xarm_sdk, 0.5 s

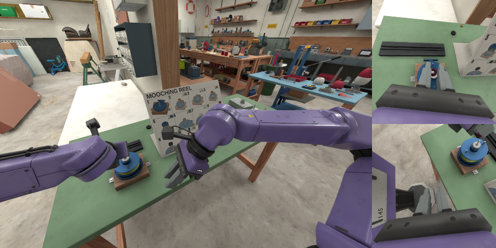R 333 -28 162, -1 58 -81, 100 1 0, 18. L 502 140 147, 74 5 -67, 8 -100 1, 18. Base. Camera 135 -22 495, 79 -20 -58, -25 -97 0
right.set_servo_cartesian([332.9, -28.0, 162.2, -179.7, -35.8, 90.5])
right.set_gripper_position(166)
left.set_servo_cartesian([502.0, 140.4, 146.9, 178.8, -47.8, 5.6])
left.set_gripper_position(165)
base.move(0.0, 0.0, 0.0)

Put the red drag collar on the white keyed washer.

right.set_servo_cartesian([333.1, -27.8, 162.2, -179.8, -35.7, 90.5])
left.set_servo_cartesian([485.8, 131.2, 145.3, 179.9, -50.6, 4.1])
left.set_gripper_position(94)
